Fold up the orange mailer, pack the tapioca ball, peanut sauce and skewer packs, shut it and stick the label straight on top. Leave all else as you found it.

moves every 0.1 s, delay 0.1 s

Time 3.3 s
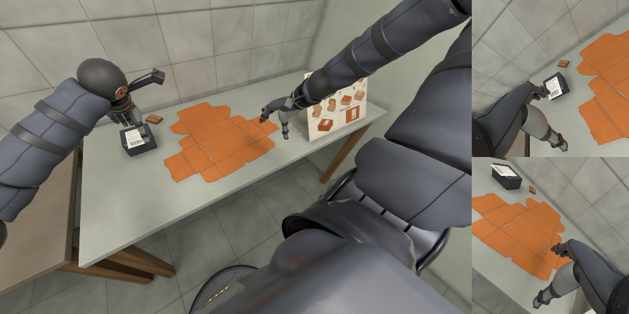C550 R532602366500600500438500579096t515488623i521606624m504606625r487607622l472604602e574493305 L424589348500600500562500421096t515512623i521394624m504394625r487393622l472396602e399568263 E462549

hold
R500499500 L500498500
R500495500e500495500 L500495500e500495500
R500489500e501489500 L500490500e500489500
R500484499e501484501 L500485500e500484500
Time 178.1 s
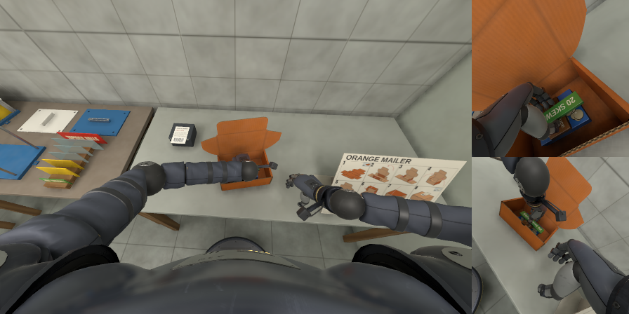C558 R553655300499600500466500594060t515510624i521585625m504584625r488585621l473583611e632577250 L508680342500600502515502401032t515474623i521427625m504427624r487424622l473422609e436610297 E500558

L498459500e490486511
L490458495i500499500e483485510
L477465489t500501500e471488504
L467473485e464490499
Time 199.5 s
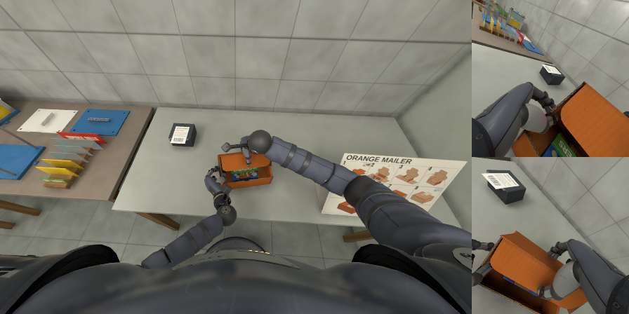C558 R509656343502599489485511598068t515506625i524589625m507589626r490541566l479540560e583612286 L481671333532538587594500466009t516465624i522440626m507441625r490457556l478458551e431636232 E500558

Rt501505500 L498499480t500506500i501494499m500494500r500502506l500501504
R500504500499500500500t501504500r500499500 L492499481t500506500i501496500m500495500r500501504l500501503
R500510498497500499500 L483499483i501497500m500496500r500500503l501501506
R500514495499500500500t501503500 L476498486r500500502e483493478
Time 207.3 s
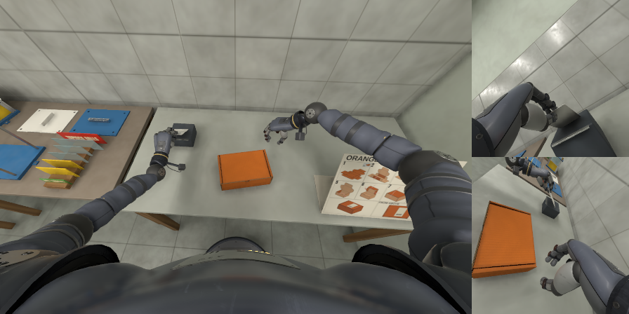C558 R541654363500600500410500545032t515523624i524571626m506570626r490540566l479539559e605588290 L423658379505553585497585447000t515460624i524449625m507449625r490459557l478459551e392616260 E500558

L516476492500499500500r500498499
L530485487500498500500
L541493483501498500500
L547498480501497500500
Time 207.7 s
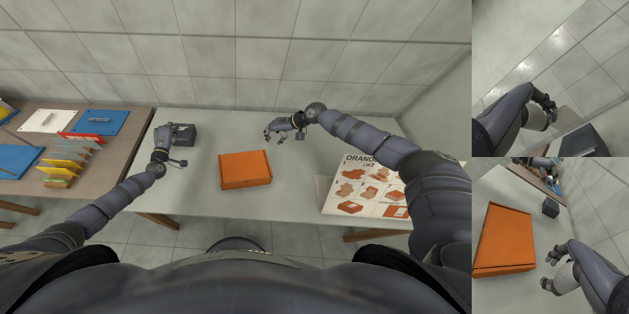C558 R541654363500600500410500545032t515523624i524571626m506570626r490540566l479539559e605588290 L432649375504553585498585447000t515460624i524449625m507449625r490457556l478458551e394620255 E500558

L549499479500496500500
L549499478500497500500
L548499478500497500500
L548500479500497500500
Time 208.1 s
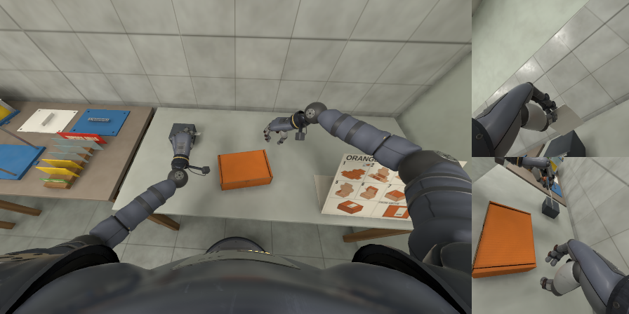C558 R541654363500600500410500545032t515523624i524571626m506570626r490540566l479539559e605588290 L453649365500553585500585447000t515460624i524449625m507449625r490457556l478458551e406628249 E500558

L549500479500497500500
L550499479500497500500
L549499478500497500500
L549500478500497500500
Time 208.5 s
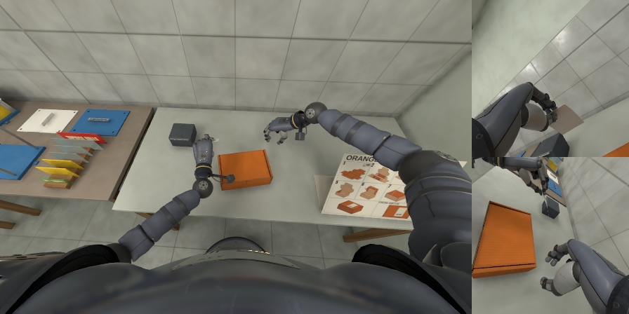C558 R541654363500600500410500545032t515523624i524571626m506570626r490540566l479539559e605588290 L475649356495553584503585447000t515460624i524449625m507449625r490457556l478458551e423634245 E500558

L549500479500497500500
L549499479500497500500
L548499479500497500500
L546499480500497500500e536500500
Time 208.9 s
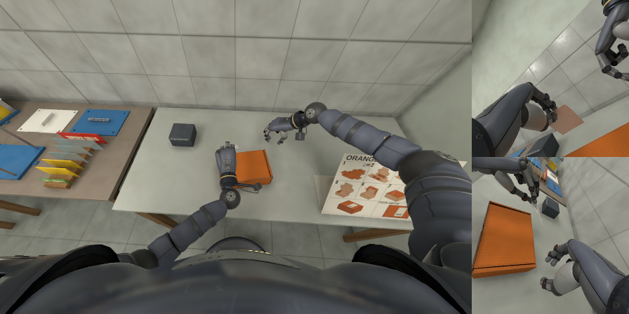C558 R541654363500600500410500545032t515523624i524571626m506570626r490540566l479539559e605588290 L496648346491553584506585447000t515460624i524449625m507449625r490457556l478458551e441637242 E500558

L540499483500498500500e526499508
L532500486500499500500e517498514
L517500493500499500500e509498510
L505500498
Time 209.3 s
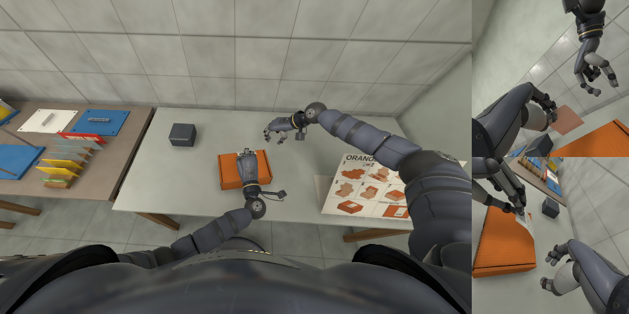C558 R541654363500600500410500545032t515523624i524571626m506570626r490540566l479539559e605588290 L512648339488553584507585447000t515460624i524449625m507450625r490457556l478458551e449636246 E500558

hold
hold
L500505501500501500500
L500511502e496499508
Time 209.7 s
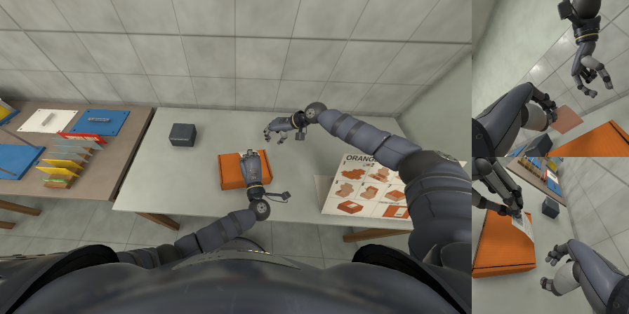C558 R541654364500600500410500545032t515523624i524571626m506570626r490540566l479539559e605588290 L513648339488553584508585447000t515460624i524449625m507449625r490457556l478458551e449636246 E500558

L500512502500501501500e495499512
L500512502e496499510
L500510501500501500500
R498500499500499500500 L501507501
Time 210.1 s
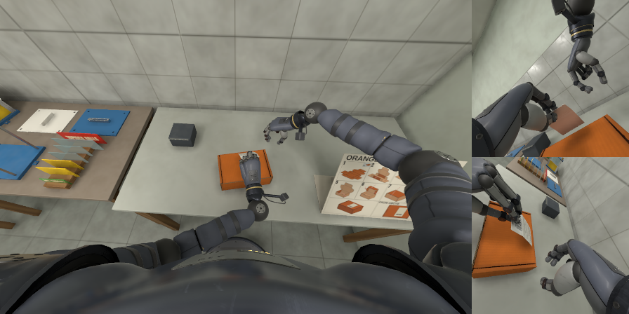C558 R541654363500600500410500545032t515523624i524571626m506570626r490540566l479539559e605588290 L513654340489553584506585447000t515460624i524449625m507450625r490457556l478458551e448635250 E500558

R487502496500494500500 L501506500
R474505492500489500500e487502510 L501506499e499499506
R464507490500486500500 L500510496e497498508
R459508489500484500500 L500514493e499499503
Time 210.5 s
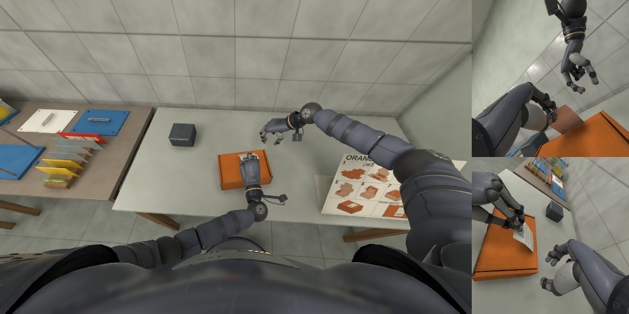C558 R533656361500600500406500534032t515523624i524571626m506570626r490540566l479539559e600590294 L513656340490553584506585448000t515460624i524449625m507449625r490457556l478458551e447635253 E500558

R458509487500483500500 L501515490t502488495e502500499
R460509487500483500500 L502515489e501499501
R468512489500486500500 L502514491e501498506
R477516490500490500500 L501514494e501498508
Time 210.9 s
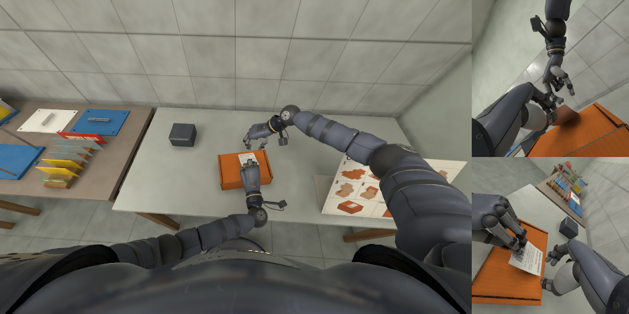C558 R515660356500600500400500509032t515523624i524571626m506570626r490540566l479539559e589594299 L514663335490553584506585448000t516460624i524449625m507450625r490457556l478458551e448635254 E500558

R488520491 L501515495499500500500e502498507
R497521493500499500500 L501512496e503498505
R501513496 L501507497
R501504499500500500500 L500502499
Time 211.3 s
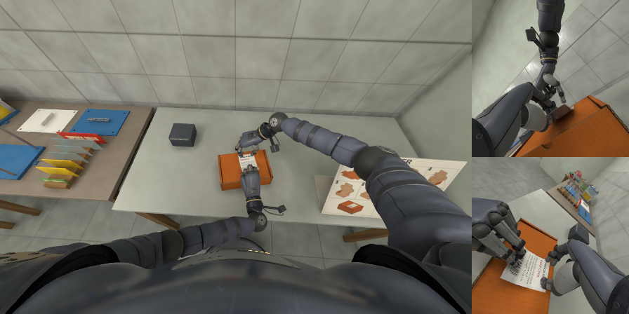C558 R511668352500600500400500503032t515523624i524571626m506570626r490540566l479539559e585597298 L514669333490553584506585447000t516460623i524449625m507450625r490457556l478458551e449634256 E500558

hold
hold
hold
hold
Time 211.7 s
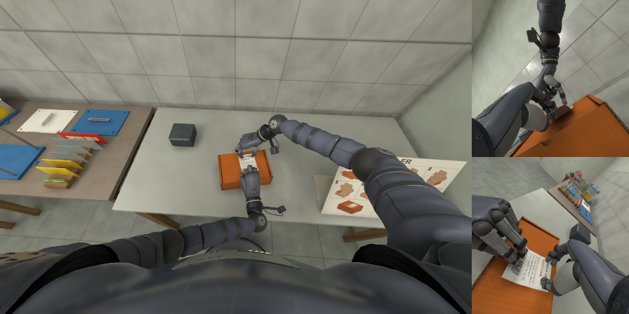C558 R511668353500600500400500503032t515523624i524571626m506570626r490540566l479539559e585597299 L514669333490553584506585447000t516460623i524449625m507450625r490457556l478458551e449634256 E500558

hold
R500499500
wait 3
R502505492
R503510485
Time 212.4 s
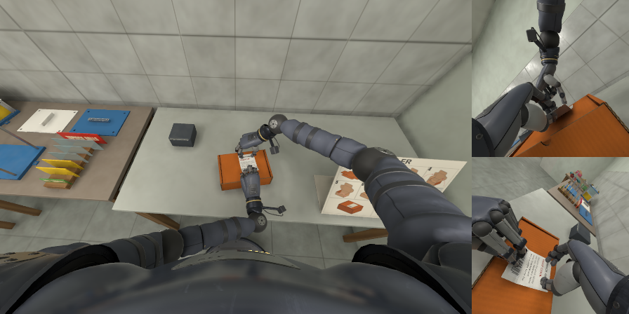C558 R511668352500600500400500503032t515523624i524571626m506570626r490540566l479539559e586598298 L514669333490553584506585447000t516460623i524449625m507450625r490457556l478458551e449634256 E500558

R502511487500501500500
R500510493 Lt501491497i498504498m499505497
R500510498 Lt500497499i499501499m500502499
R500511499 Lt500501500i500499500m500499500
